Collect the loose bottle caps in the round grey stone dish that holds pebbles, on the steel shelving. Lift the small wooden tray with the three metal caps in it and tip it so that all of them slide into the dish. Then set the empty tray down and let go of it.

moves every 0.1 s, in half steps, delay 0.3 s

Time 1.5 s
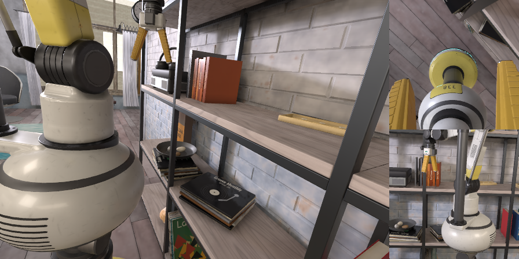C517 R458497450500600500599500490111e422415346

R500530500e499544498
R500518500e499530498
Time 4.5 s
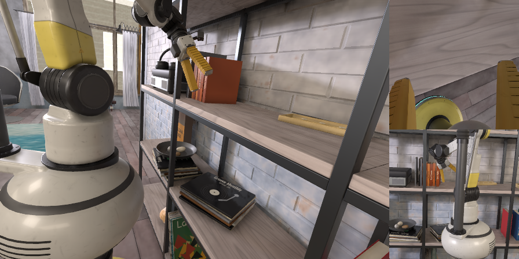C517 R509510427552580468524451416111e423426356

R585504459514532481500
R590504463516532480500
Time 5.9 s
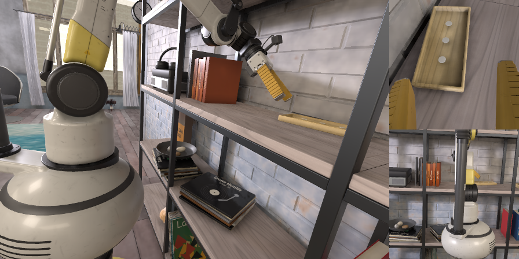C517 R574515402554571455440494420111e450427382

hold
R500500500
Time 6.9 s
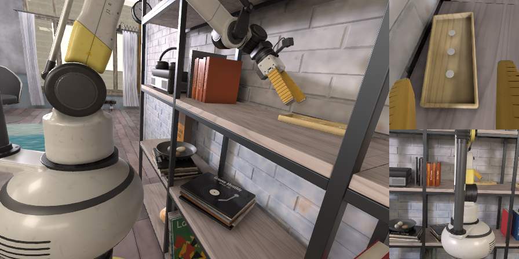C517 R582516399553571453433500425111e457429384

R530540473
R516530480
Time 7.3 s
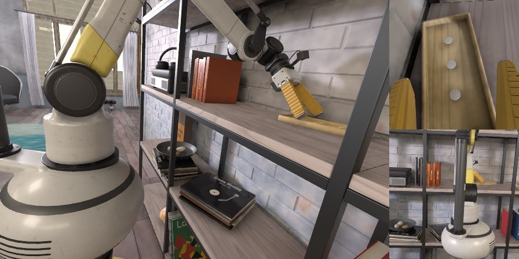C517 R592525393545571446423500436111e470434388

hold
hold
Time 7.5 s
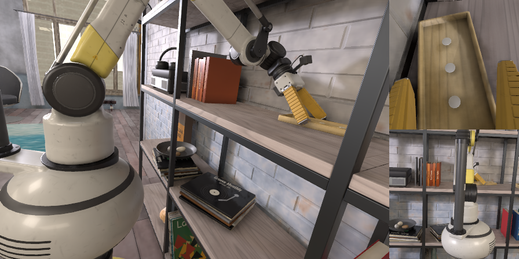C517 R593528390545571446423500436111e473436388

R500500500500500500460
R500500500500500500460
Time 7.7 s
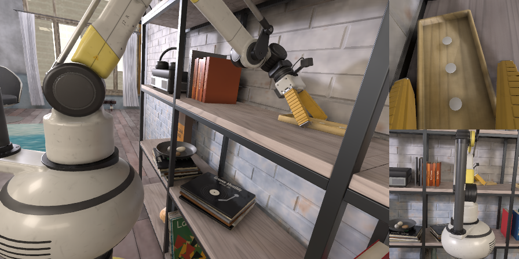C517 R593529390545571446423500436111e474436389

R500500500500500500460
hold
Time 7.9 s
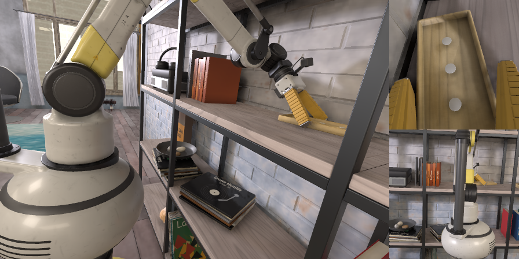C517 R593529390545571446423500436111e474436388

hold
R500500500500500500460
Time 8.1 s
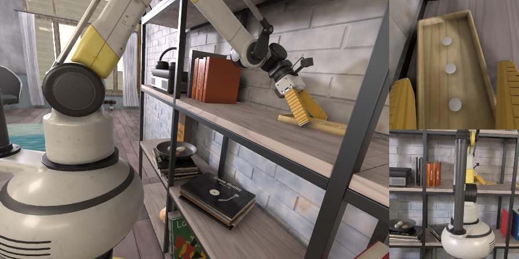C517 R593529390545571446423500436111e474436388

R500500500500500500490
R500500500500500500490
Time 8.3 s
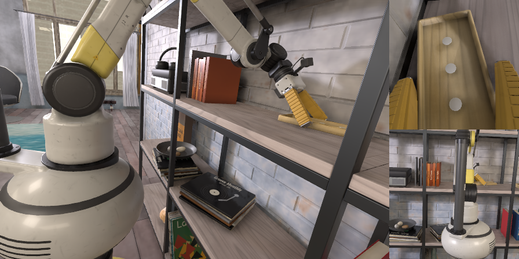C517 R593529390545571446423500436099e474436388

R498498501500500500490
R496490498
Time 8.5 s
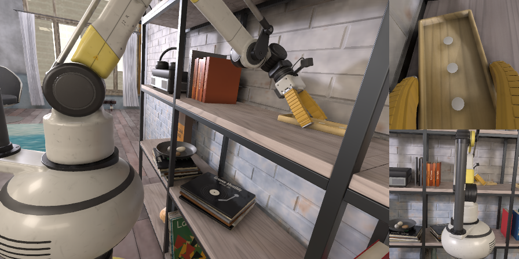C517 R593529390545571446423500436096e474436389

R492480495
R486472493
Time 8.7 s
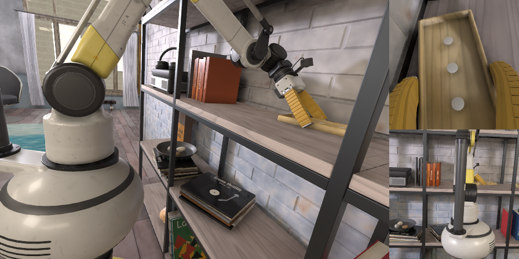C517 R593529390545571446423500436096e474436389

R480468491
R480474491
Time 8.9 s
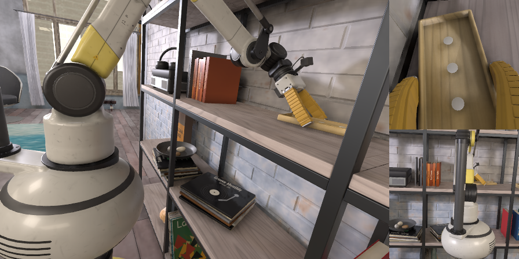C517 R593528390545571446423500436096e473436388

R486482493
R492492495
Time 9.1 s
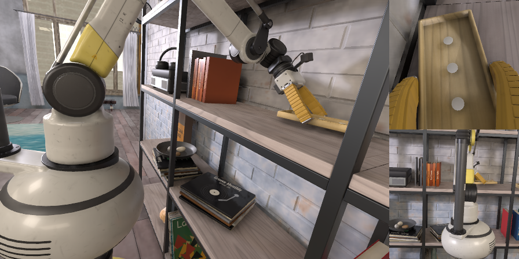C517 R591525389545571446423500436096e471435387

hold
hold
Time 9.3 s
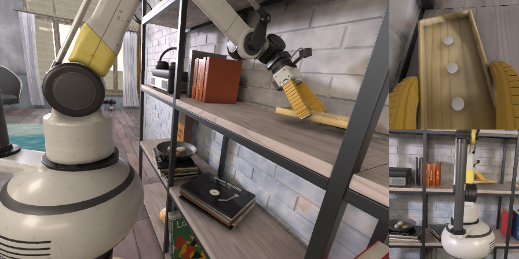C517 R589523388545571446423500436096e468433386

hold
R486496507
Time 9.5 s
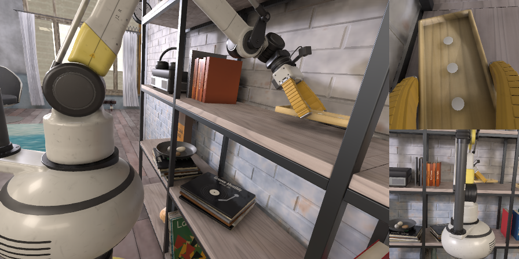C517 R589522388545571446423500436096e467433386

R467494515500498500500
R438492526500494500500
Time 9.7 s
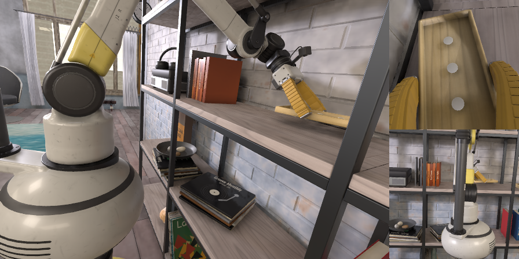C517 R589522388545571446423500436096e467433386

R418492532500490500500
R403490537500490500500
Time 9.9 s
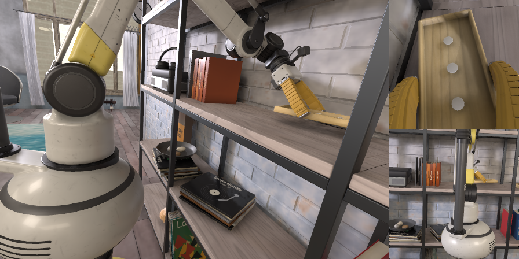C517 R587522389545571446423500436096e467432386

R393488541500490500500
R392490544498488501500
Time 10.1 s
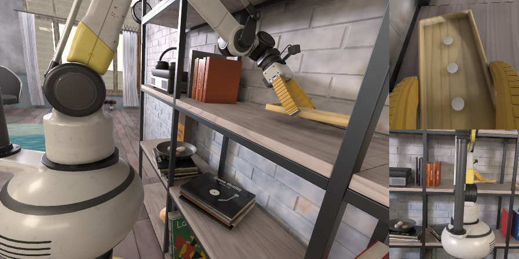C517 R580521391547571447425500434096e462431385

R392492544498488501500
R389494546501488502500
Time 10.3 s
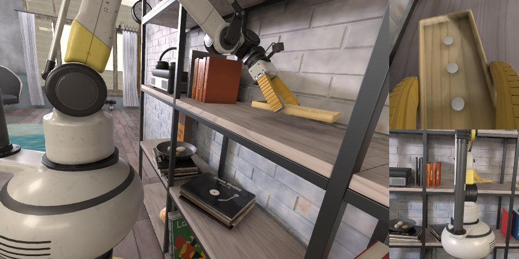C517 R570520396549571449428501431096e454428383

R391496545501488502500
R395496547501488502500
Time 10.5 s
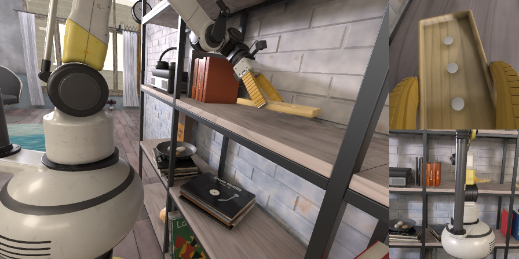C517 R559519400552570451431500427096e446426380

R394498550501488502500
R394498550501488502500
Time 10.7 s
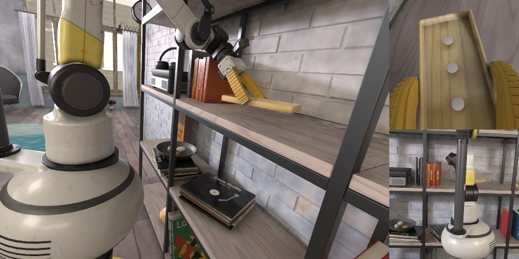C517 R547519405554570454434500425096e438425377

R392500551499488503500
R392500554499488503500
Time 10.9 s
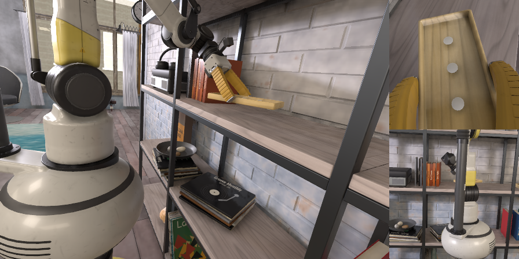C517 R536518410556570456438501422096e432424372

R395500552501486502500
R392498551501486502500
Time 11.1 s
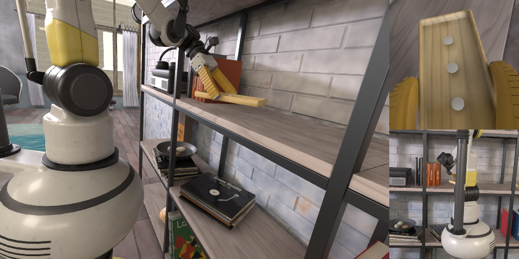C517 R525518415558570459442501419096e428424368

R392498547501486502500
R395500547499484503500
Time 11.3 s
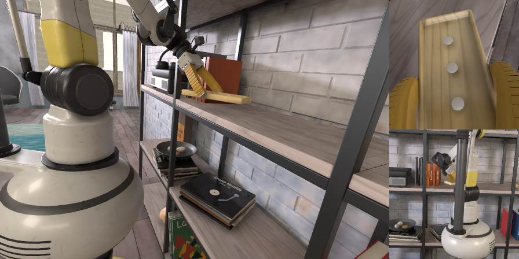C517 R514518421560570461445500416096e426425364

R394500545499484503500
R390500548499484503500
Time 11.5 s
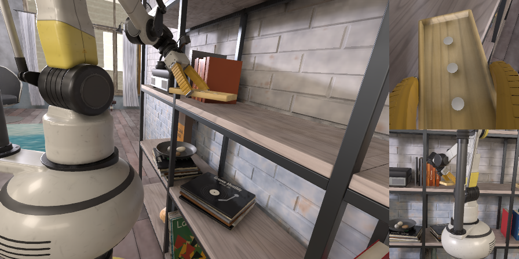C517 R503518426562570465450501413096e426425359

R389502549499484503500
R393506548499484503500
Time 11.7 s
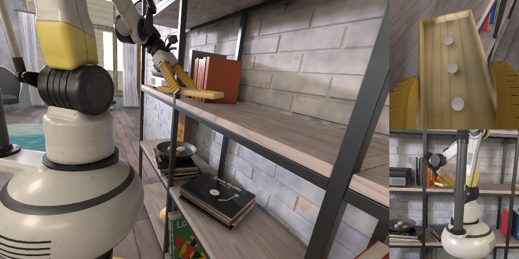C517 R492518430564570468455500410096e427425357

R393510548501482502500
R393518553501482502500
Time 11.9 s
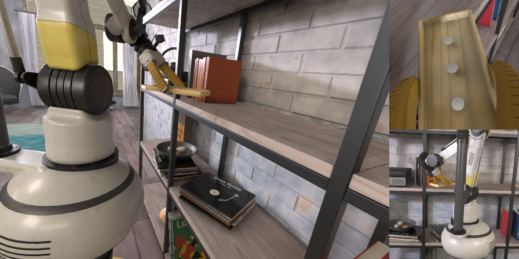C517 R481518435566570472461500408096e429425356

R397526555499482503500
R404538562499482503500
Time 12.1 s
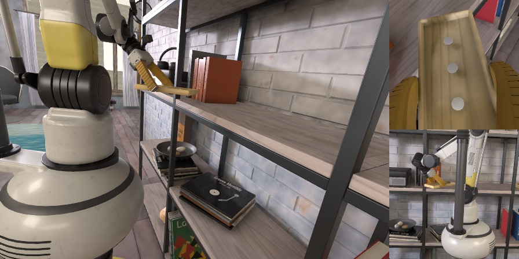C517 R470519440567570476467500406096e431425358

R414548566499484503500
R423560569499486503500
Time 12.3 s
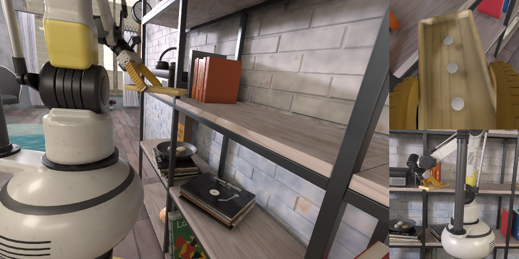C517 R459521445569570481473501404096e432425363

R434568574499486503500
R449574579499488503500
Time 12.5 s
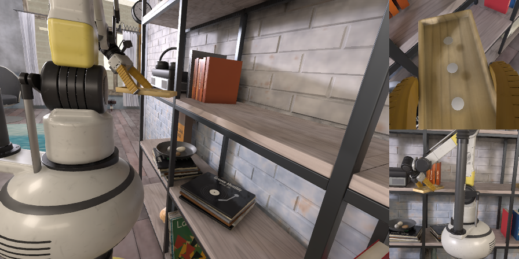C517 R449526451570570486480500402096e431424371

R460580581501490502500
R474582581501490502500
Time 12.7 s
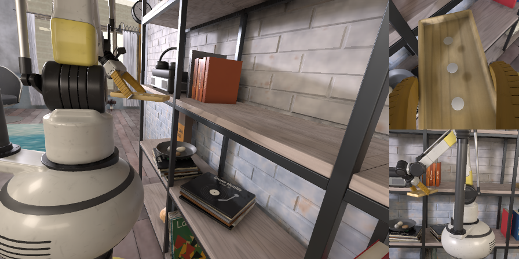C517 R442532458571570489484500401096e427425382

R488578577501490502500
R502568568
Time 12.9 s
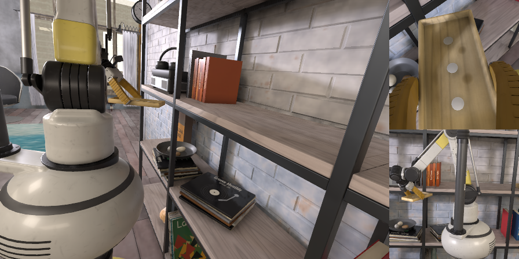C517 R437540466571570491488500401096e422427394

R506556556501496502500
R508540538501496502500
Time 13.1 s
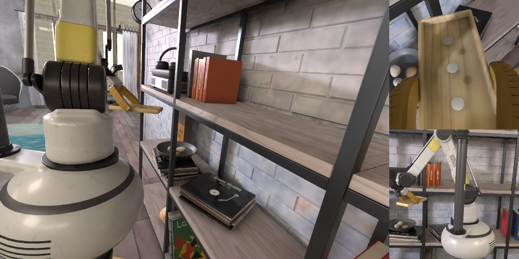C517 R435549475571570494492500400096e417432406

R506524524
R505510511
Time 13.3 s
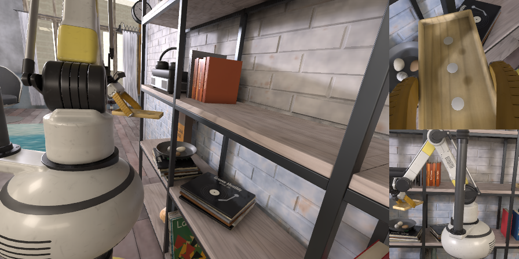C517 R435556482571570495493500400096e415437415

hold
hold
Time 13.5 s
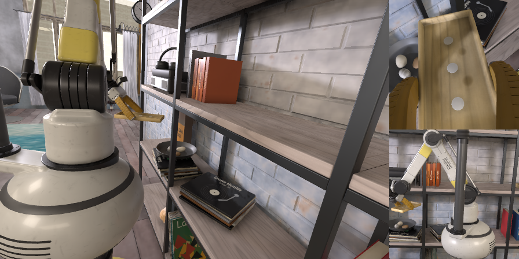C517 R436560485571571496495500400096e414440420

hold
R502508511496496501500
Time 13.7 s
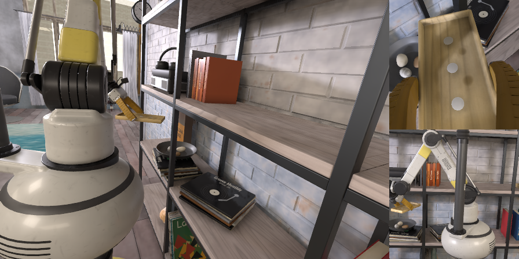C517 R437561486571571496495500400096e414441422

R509522521491490501500
R516536532486484500500
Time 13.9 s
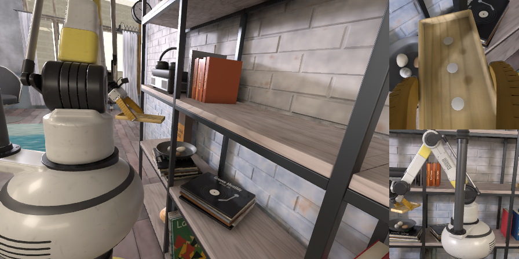C517 R437561486571571497495500400096e414441422

R524544537480480499500
R532548539476476499500
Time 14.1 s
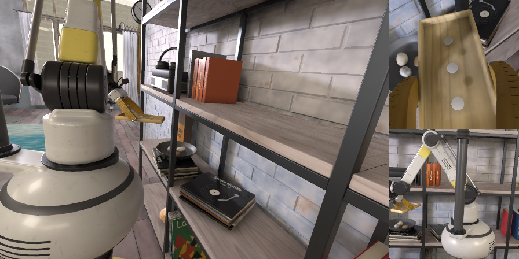C517 R437562487570571497497498400096e414441422

R540550539473472499500
R543548537473472499500
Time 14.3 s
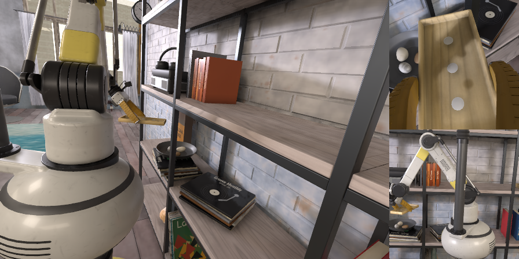C517 R439566491571571497503492400096e413444426

R545546533471474500500
R548542530470474498500
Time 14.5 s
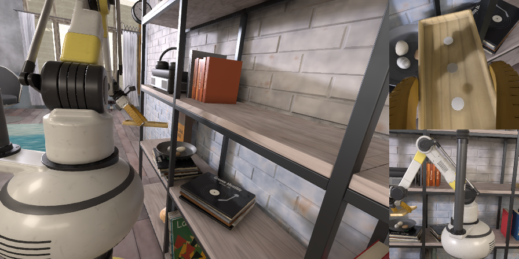C517 R443571495571570497512483402096e414449432

R551538527472472497500
R549534523472474497500
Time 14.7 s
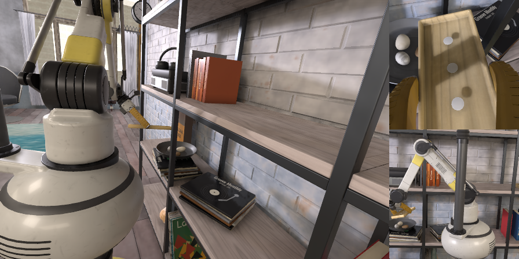C517 R448577499572569497522473406096e415453437

R547530522471474495500
R546526520471474495500
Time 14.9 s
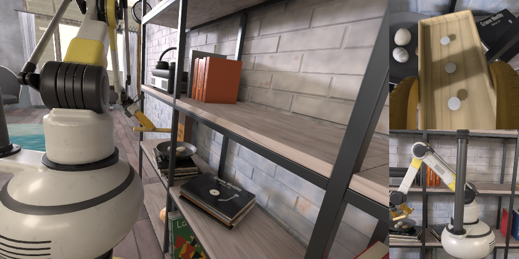C517 R453581502573569496530463412096e417458442

R543522518472474494500
R544518517471476492500
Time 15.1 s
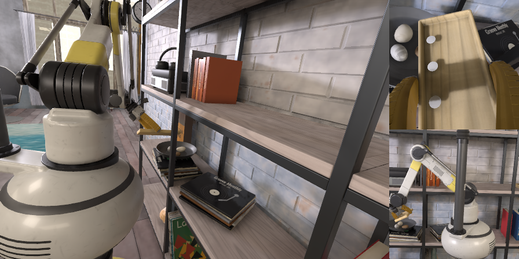C517 R458585504574568496538453420096e419462445

R540516517470476491500
R536510515468476492500
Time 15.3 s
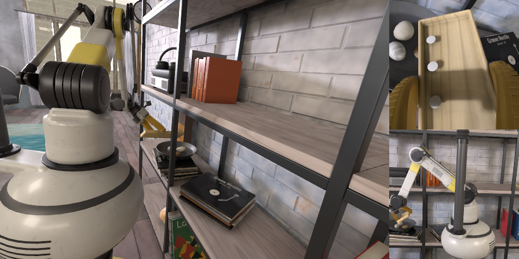C517 R463587506575566496544445430096e421465448

R532506513470476491500
R531500511470476491500
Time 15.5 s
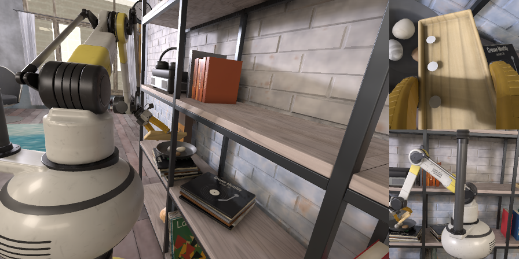C517 R468590508577563496549436440096e423469450

R527496511470478491500
R522492512469480489500
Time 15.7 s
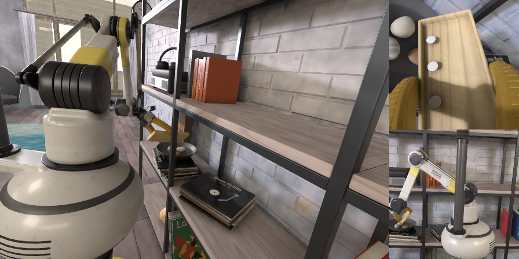C517 R471591509579561495552429452096e424472452

R519492511470480486500
R515490512470480486500
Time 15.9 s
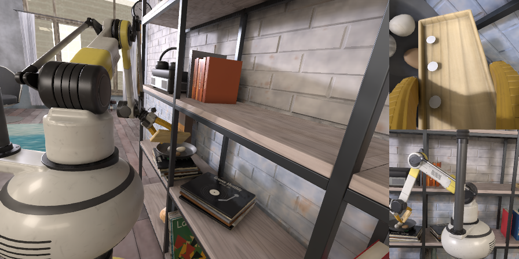C517 R474591511582558496553423465096e425474453

R512488511468480487500
R508486512468480487500
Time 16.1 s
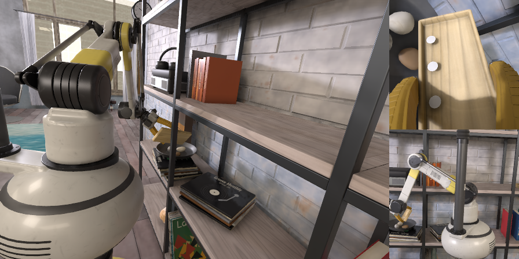C517 R477590512584554495552417478096e426475454

R507484510470480486500
R503484512469482485500
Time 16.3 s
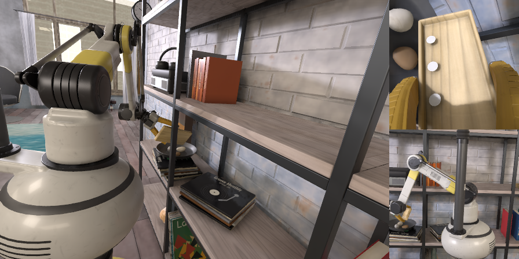C517 R478589513587550496549413491096e426477455

R502486513467484483500
R500488514467484483500
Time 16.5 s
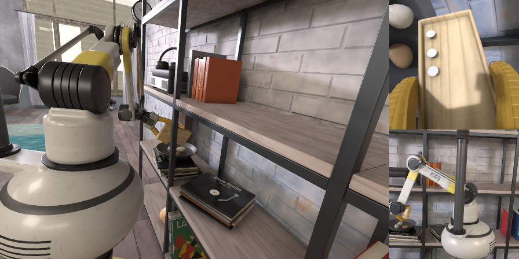C517 R479588514589546497546411505096e425479456

R498490516469484482500
R495492515469484482500
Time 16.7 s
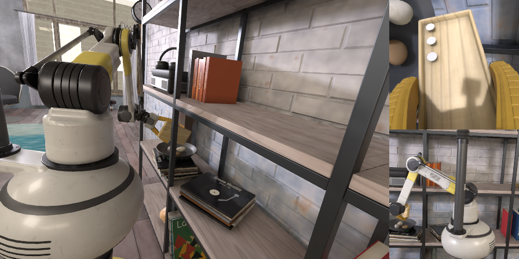C517 R479586516591541497540410518096e425480457

R494492516468486480500
R494494516468488480500
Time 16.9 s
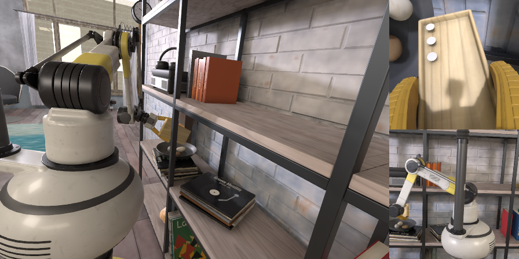C517 R480585517594535498534411531096e424483458

R494496516468490480500
R493496514467490479500
